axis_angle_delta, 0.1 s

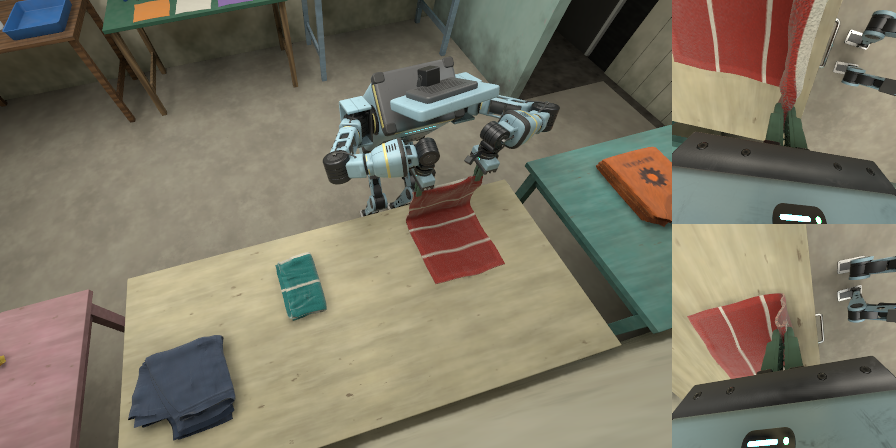R 469 -124 985, 8 0 -100, -100 1 -8, 4. L 471 123 987, 8 1 -100, -100 3 -8, 4. Base. Camera 1089 -595 2000, -49 11 -86, 28 96 -4

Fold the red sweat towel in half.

right position: 0.3 0.0 -2.7; rotation: 0.01 1.00 0.00 1.6; gripper: 0.0
left position: 0.3 0.0 -2.7; rotation: 0.01 1.00 0.00 1.6; gripper: 0.0
base: 0.0 0.0 0.0
